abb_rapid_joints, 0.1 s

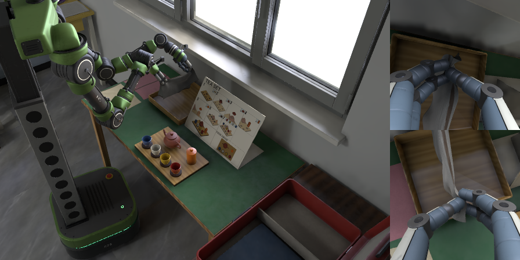R joints -35 14 107 14 -80 116, 561 83 186, 49 -10 -87, -2 -99 10, 0, tips 0 5 141, 12 13 146, -12 17 144. L joints -3 25 87 46 -68 102, 739 106 190, 50 -14 -86, 26 -92 30, 0, tips 0 -5 141, 12 -16 144, -12 -13 146. Torso joints 595. Base. Camera -18 -1432 1338, 33 64 -69, 89 -46 0
T_ROB_R: MoveAbsJ [-34.7,14.3,107.1,14.4,-80.0,116.1], vmax, fine, tool0;
T_ROB_R: g_MoveTo 0.0;
T_ROB_R: Set_thumb [0.0,4.7,141.5];
T_ROB_R: Set_index [11.5,13.4,146.1];
T_ROB_R: Set_middle [-11.5,17.5,143.7];
T_ROB_L: MoveAbsJ [-2.5,24.7,87.2,45.9,-68.4,102.5], vmax, fine, tool0;
T_ROB_L: g_MoveTo 0.0;
T_ROB_L: Set_thumb [0.0,-4.7,141.1];
T_ROB_L: Set_index [11.5,-16.3,143.8];
T_ROB_L: Set_middle [-11.5,-13.1,146.0];
Set_torso [595.0];
Set_base [0.0,0.0,0.0];

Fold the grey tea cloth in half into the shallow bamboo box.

T_ROB_R: MoveAbsJ [-34.7,13.9,107.9,14.3,-80.2,116.2], vmax, fine, tool0;
T_ROB_R: Set_thumb [0.0,22.3,129.5];
T_ROB_R: Set_index [11.5,-7.4,137.4];
T_ROB_R: Set_middle [-11.5,8.8,140.6];
T_ROB_L: MoveAbsJ [-2.8,24.4,87.9,45.6,-68.4,102.7], vmax, fine, tool0;
T_ROB_L: g_MoveTo 0.3;
T_ROB_L: Set_thumb [0.0,-21.1,130.1];
T_ROB_L: Set_index [11.5,-6.3,139.8];
T_ROB_L: Set_middle [-11.5,7.8,136.9];
Set_base [3.9,2.5,0.0];
